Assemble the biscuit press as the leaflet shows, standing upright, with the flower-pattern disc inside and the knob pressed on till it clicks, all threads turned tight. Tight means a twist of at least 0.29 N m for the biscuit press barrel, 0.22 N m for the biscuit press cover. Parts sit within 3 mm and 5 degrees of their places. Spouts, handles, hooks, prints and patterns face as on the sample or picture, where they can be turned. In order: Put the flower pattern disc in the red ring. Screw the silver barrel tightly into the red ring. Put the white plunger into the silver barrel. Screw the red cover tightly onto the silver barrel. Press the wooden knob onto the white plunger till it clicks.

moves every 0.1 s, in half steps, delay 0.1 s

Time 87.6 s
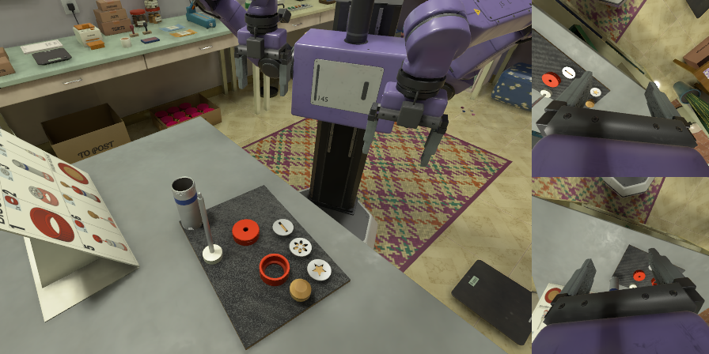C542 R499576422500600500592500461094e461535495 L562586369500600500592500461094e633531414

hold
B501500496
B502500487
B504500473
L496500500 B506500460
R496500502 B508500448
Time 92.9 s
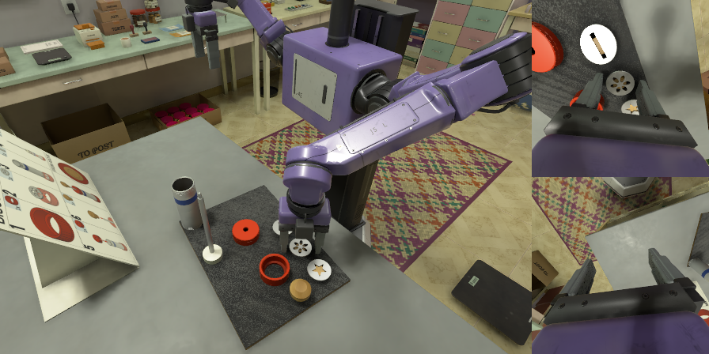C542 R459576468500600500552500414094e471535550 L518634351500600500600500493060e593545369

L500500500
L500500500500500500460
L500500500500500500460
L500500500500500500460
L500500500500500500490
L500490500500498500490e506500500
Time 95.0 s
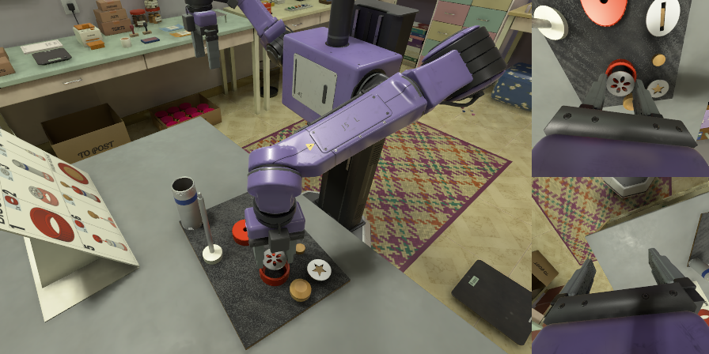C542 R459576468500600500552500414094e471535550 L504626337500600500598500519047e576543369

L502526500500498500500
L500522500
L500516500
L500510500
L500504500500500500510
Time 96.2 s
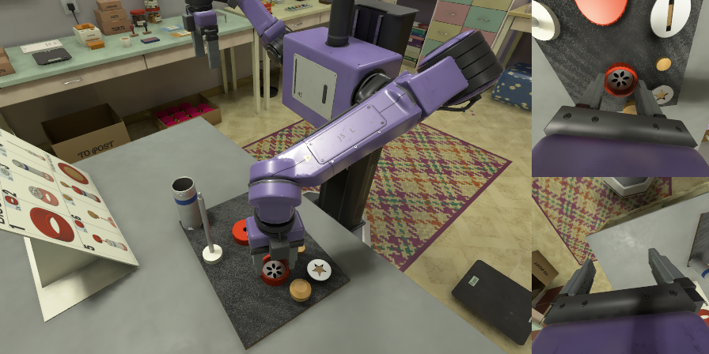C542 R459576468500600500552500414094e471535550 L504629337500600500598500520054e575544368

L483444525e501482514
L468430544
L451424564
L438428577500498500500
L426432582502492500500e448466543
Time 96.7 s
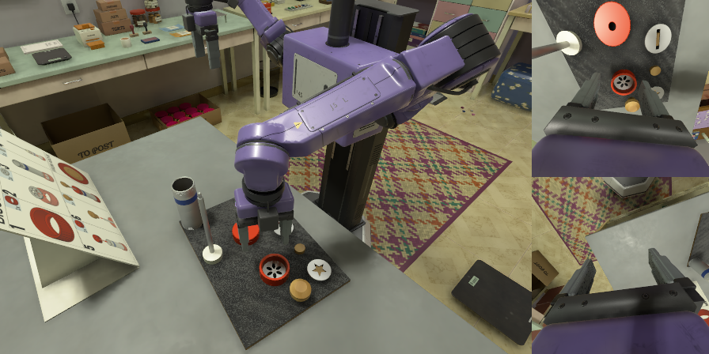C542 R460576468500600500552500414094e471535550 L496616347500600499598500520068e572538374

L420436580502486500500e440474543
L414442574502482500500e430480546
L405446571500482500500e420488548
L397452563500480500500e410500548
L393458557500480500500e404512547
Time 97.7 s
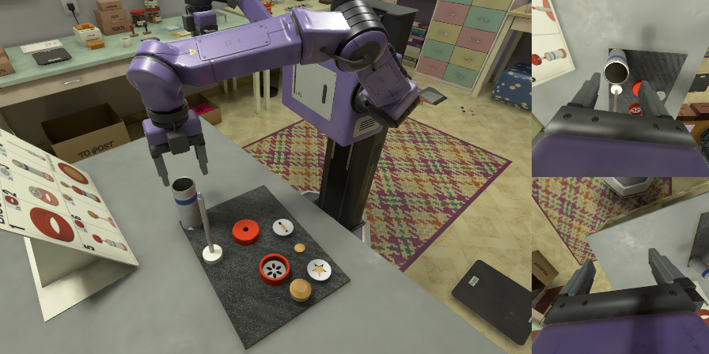C542 R459576468500600500552500414094e471535550 L456600371501600500590499544068e538540392

hold
hold
L500500500
hold
L500502500
L500512500
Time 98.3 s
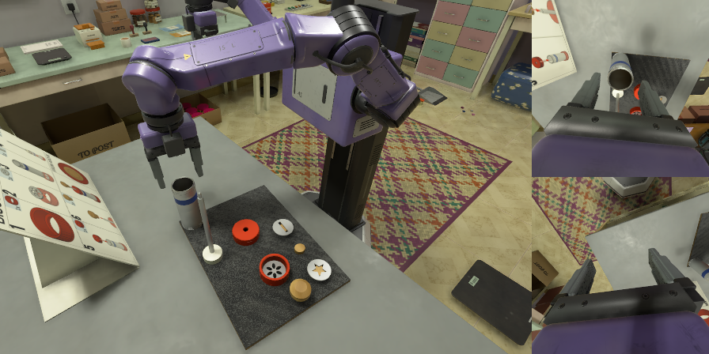C542 R459576468500600500552500414094e471535550 L456601371500600500590500544068e537541392

L500524498
L500538498
L500546498
L502542500
L502532500
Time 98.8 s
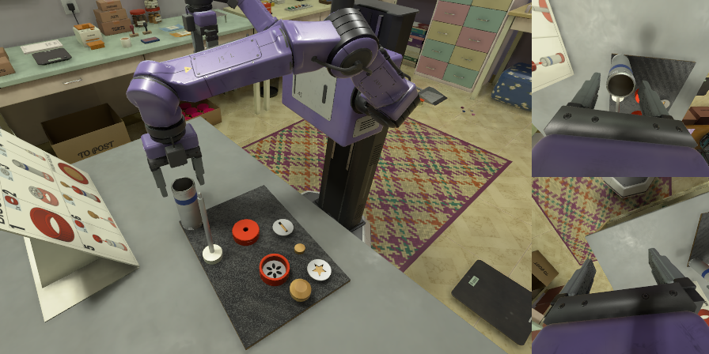C542 R459576468500600500552500414094e471535550 L456609371500600500590500544068e536542392

hold
L500508500500500500460
L498502500500500500460
L498500500500500500460
L500500500500500500490
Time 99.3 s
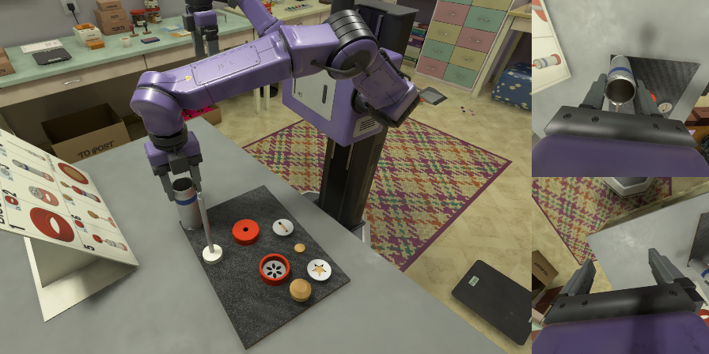C542 R459576468500600500552500414094e471535550 L456611371500600500590500544048e536542391

L500496500500500500490
L502484500500498500490
L508466500500494500500
L532456494500484500500e536472496
L561454487500472500500
L593462471500462500500
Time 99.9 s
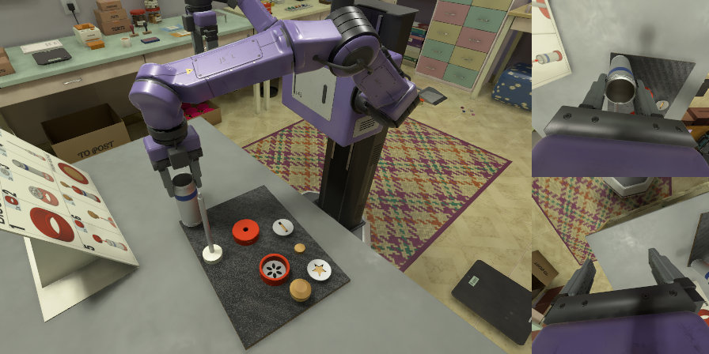C542 R459576468500600500552500414094e471535550 L459606371500600500587500550048e541538391

L612474456500456500500
L617486440500452500500
L615492428500450500500e587470484
L606498415500448498500e575484480
L599500405500450498500
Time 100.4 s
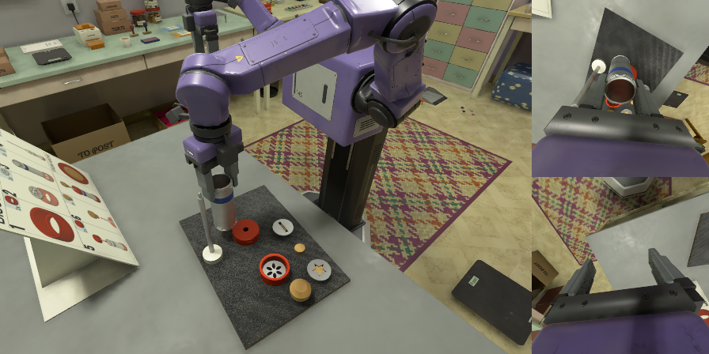C542 R459576468500600500552500414094e471535550 L485601357499600500562500579048e561529389

L593502399500450498500
L585500404500454500500
L570498422500462500500e533504484
L553496445500472500500
L533498470500484498500
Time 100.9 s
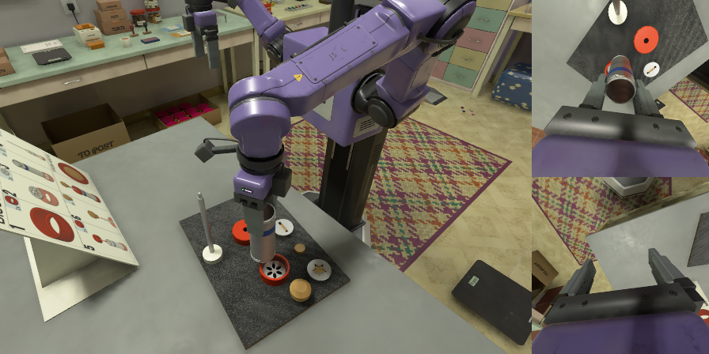C542 R459576468500600500552500414094e471535550 L501601340499600500535500594048e570529385

hold
hold
L500498500
hold
L500500500
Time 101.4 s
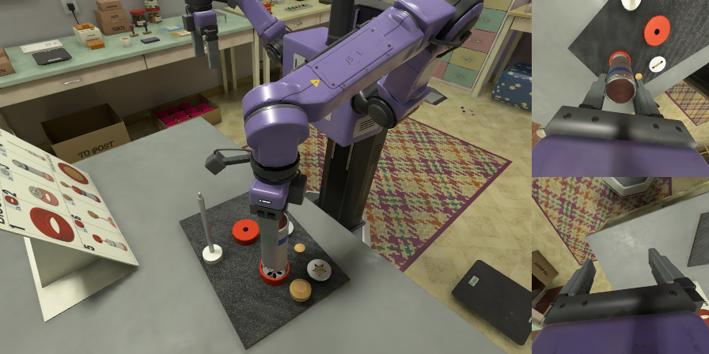C542 R459576468500600500552500414094e471535550 L504601337500600500531499595048e570529385

L500512500
L500524500
L500532500
L500532500
L502528500
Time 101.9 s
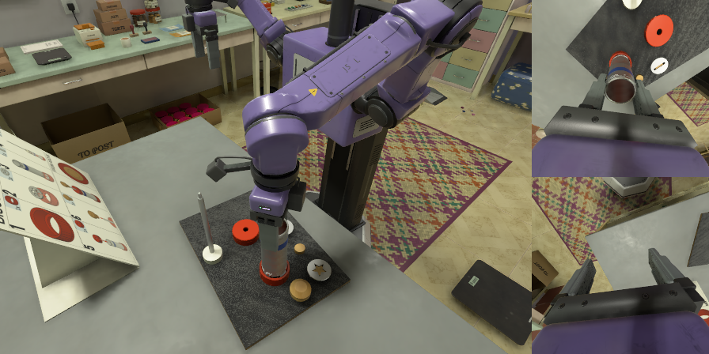C542 R459576468500600500552500414094e471535550 L504607337500600500531499595048e569530384

L502524500498506500500
L500514500498546502500e519512477
L500514500500590500500e530526460
L500514498502622500500e538536450
L500514498502634500500e537540448
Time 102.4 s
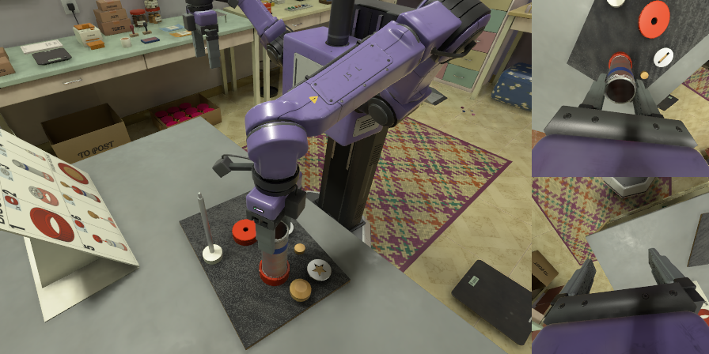C542 R460576469500600500552500414094e471535550 L504608337500600500575500566048e573533379

L500514498502636500500e536544450
L500514500500636500500e532546452
L500514500502636500500e530548454
L500514498502638500500e526550457
L500514498502638500500e522550461
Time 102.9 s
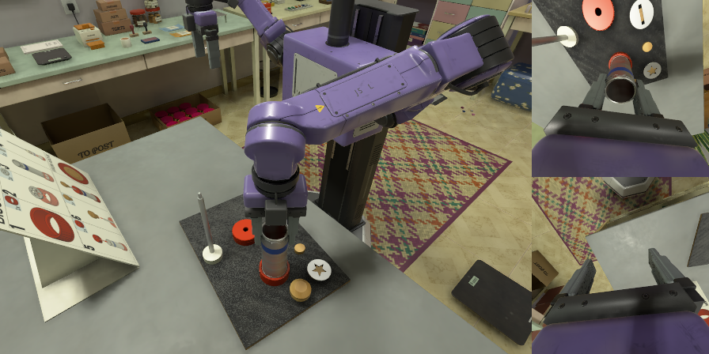C542 R460576469500600500552500414094e471535550 L504608337500600500598500479048e580542370

L500514500500638500500e520550463
L500514500500638500500e516548467
L500514500500638500500e514548469
L500514498502636500500e511546473
L500514498502636500500e509544476
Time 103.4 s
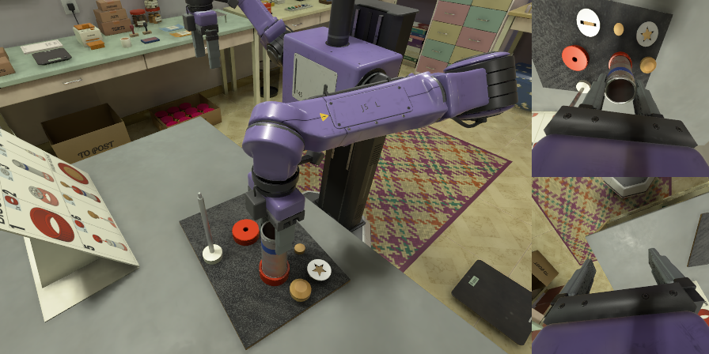C542 R460576469500600500552500414094e471535550 L504608337500600500531500405048e583551363

L502514498500638500500e509542478
L502514500500638500500e507540480
L502514498500638500500e505538482
L500514498500636500500e503536484
L500514498500636500500e503534486
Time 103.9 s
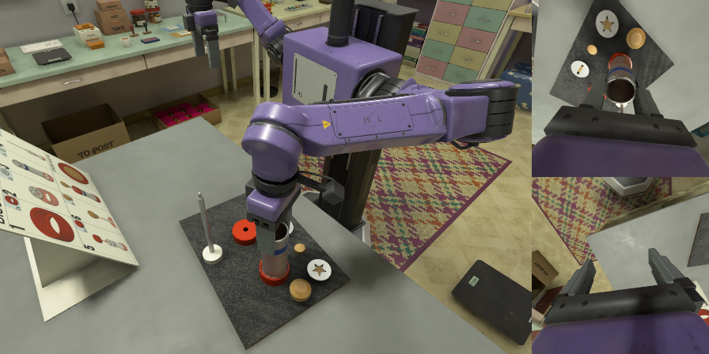C542 R460576469500600500552500414094e471535550 L504608337500600500434500425048e584559359

L500514498500638500500e503536486
L500514498500638500500
L500514498500638500500
L500514498500636500500
L500514498500638500500
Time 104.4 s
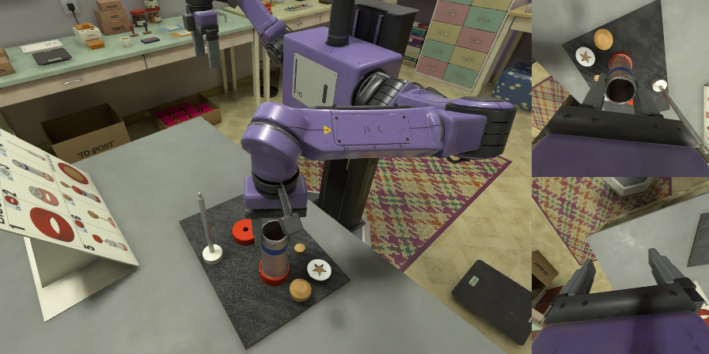C542 R460576469500600500552500414094e471535550 L504608337500600500404500529048e584564357

L500514498500638500500
L500514498500638500500e504530492
L500514498500636500500e504530492
L500514498500636500500e502530492
L500514498500638500500e502524494
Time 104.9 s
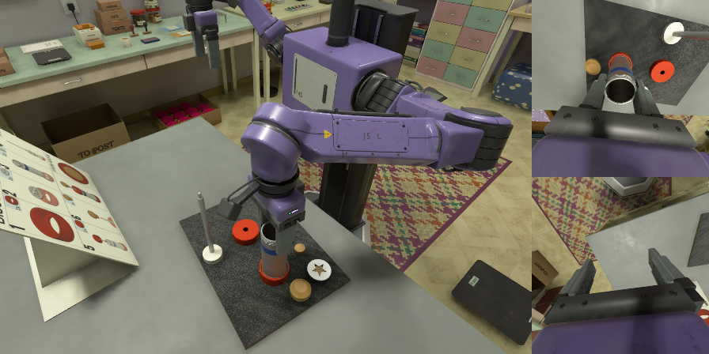C542 R460576469500600500552500414094e471535550 L504608337500600500477500597048e584569356

L500514498500634500500e500524494
L500508498500614500500e502518496
L500502498500588500500e498514496
L500500498500554500500
hold
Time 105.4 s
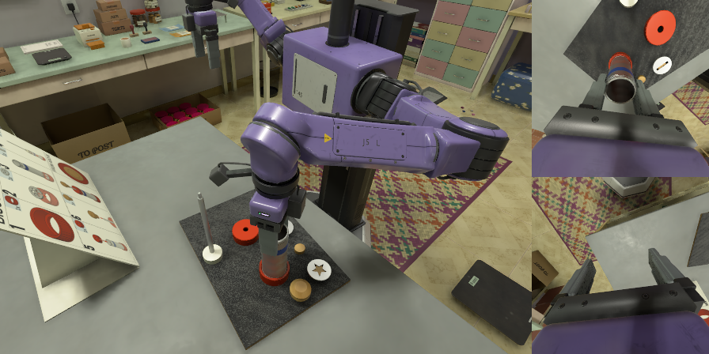C542 R459576468500600500552500414094e471535550 L504608337500600500545500589048e584573355

hold
hold
hold
L500502500500500500513
hold
hold
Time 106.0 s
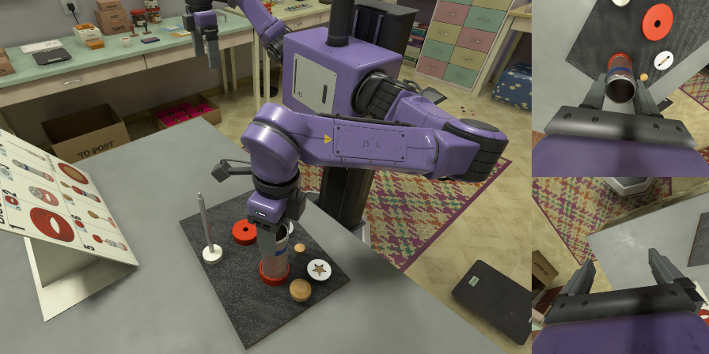C542 R459576468500600500552500414094e471535550 L504609337500600500546500589061e584573355

hold
L500498502500476500500
L500498502500432500500
L500498500500392500500
L500498500500372500500
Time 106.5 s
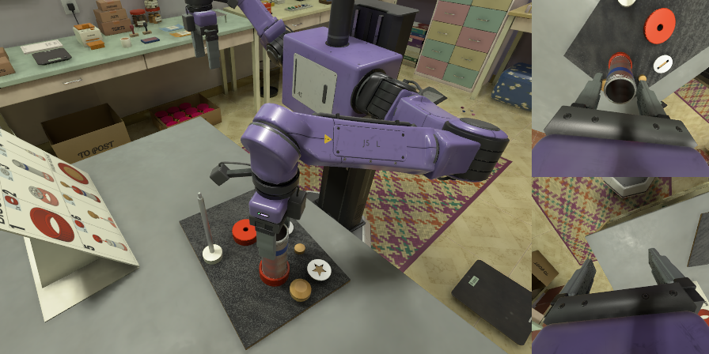C542 R459576468500600500552500414094e471535550 L504609337500600500524500597061e584571355

L500500500500366500500
L500500500500364500500e500484504
L500500500500364500500
L500500500500364500500
L500500500500364500500
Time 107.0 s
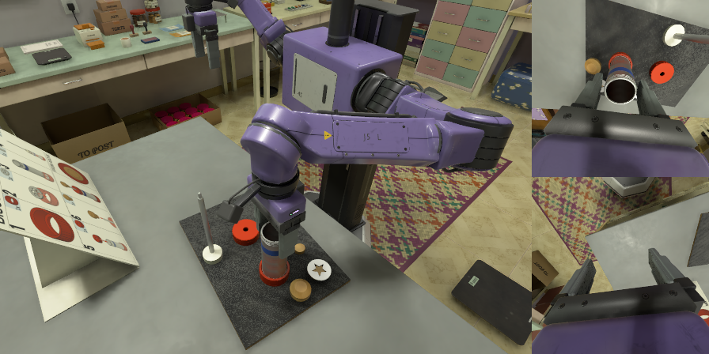C542 R459576468500600500552500414094e471535550 L504609337500600500429500571061e584567356

L500498500500364500500
L500498500500364500500e500478508
L500500500500364500500
L500500500500364500500
L500500500500364500500e498476510
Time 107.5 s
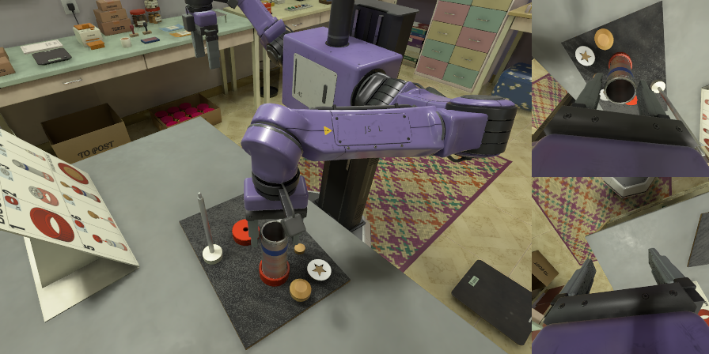C542 R459576468500600500552500414094e471535550 L504609337500600500406500465061e585561358

L500500502500364498500
L500500502500366498500
L500498500500366500500e497470514
L500498500500364500500
L502500500500364500500
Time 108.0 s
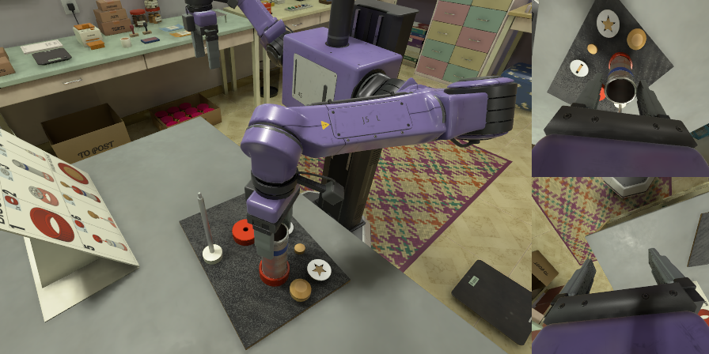C542 R459576468500600500552500414094e471535550 L504608337500600500473500404061e584555361

L502500500500364500500e495464518
L500498500500364500500
L500498500500364500500e489462523
L500500500500364500500
L500500500500366500500e484460531
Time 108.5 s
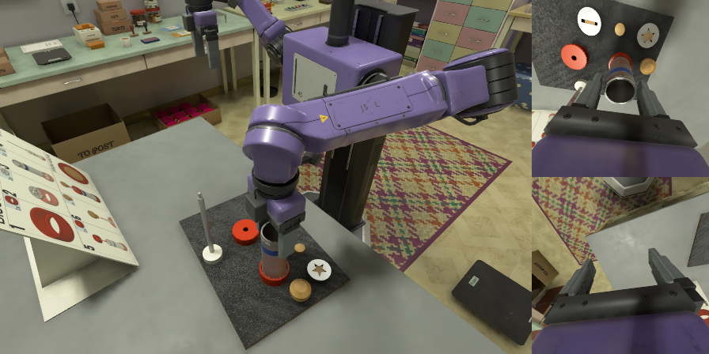C542 R459576468500600500552500414094e471535550 L504609337500600500577500436061e582546367

L500500500500366500500
L500498500500366500500e478458537
L500498500500364500500
L500498500500364500500e472460541
L500500500500364500500
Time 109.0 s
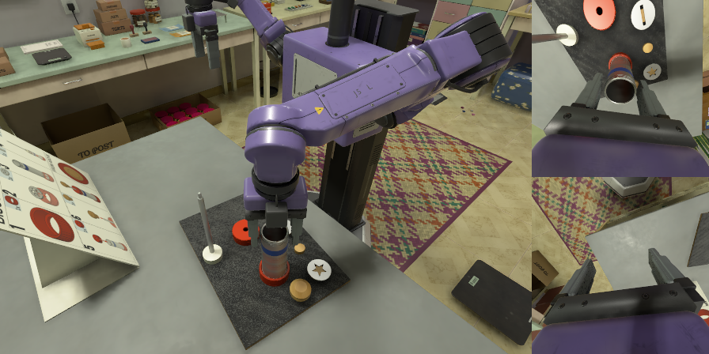C542 R459576468500600500552500414094e471535550 L504608337500600500594500534061e576536375

L500500500500364500500e466464544
L500500500498378500500
L500498500498400500500
L500498500500432500500
L502500500500464500500
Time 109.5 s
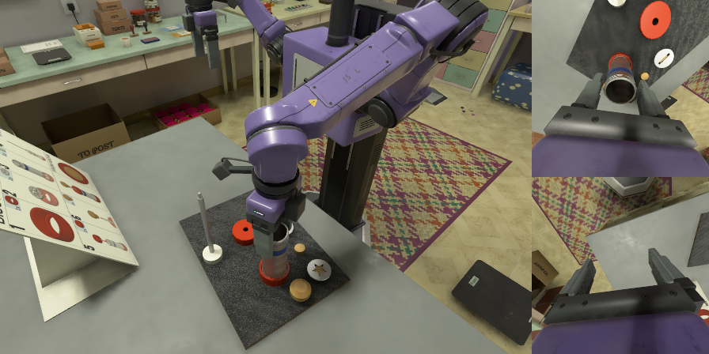C542 R459576468500600500552500414094e471535550 L504608337500600500536500593061e569530384

L502500500500486500460
L500500500500498500460e504504496
L500500500500500500460
L500500500500502500490
L500504500500502500490
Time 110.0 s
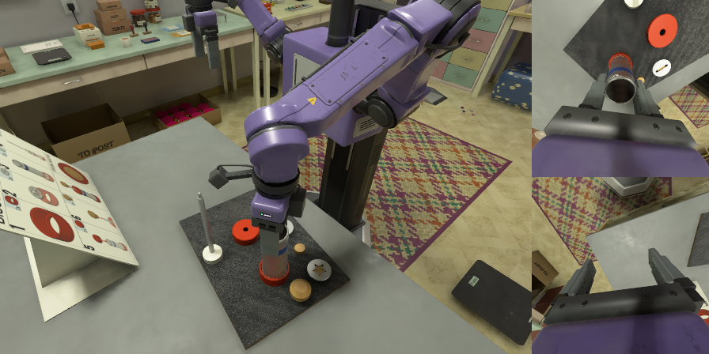C542 R459576468500600500552500414094e471535550 L504608337500600500530500595048e569530384

L500510500500500500490
L500514500500524500500
L500516500500568500500
L500518500500608500500e532528456
L500520500502630500500e539538448
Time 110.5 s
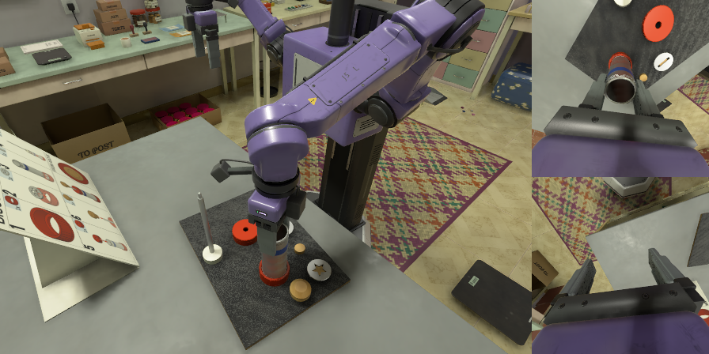C542 R460576469500600500552500414094e471535550 L504608337500600499567501574048e572531381

L500522500502636500500e539544446
L500522500502636500500e535548448
L500524500502636498500e532550450
L500526500502636498500e530552452
L502528498502636500500e526552455
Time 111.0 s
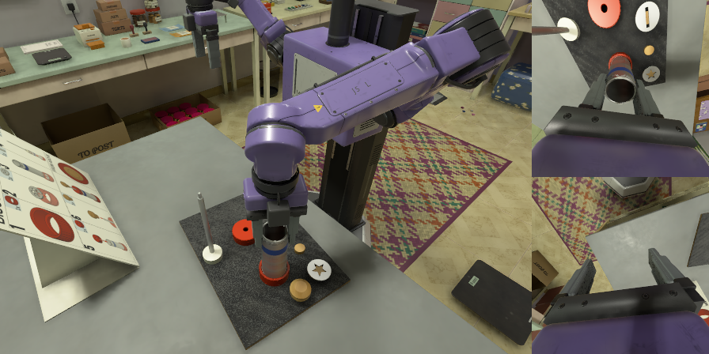C542 R460576469500600500552500414094e471535550 L504609337500600499598500480048e579540371

L502528498504636500500e524552459
L500530498502636498500e520554461
L500532498502636498500e516554463
L502534498502636498500e516554467
L502534498502636500500e515550471
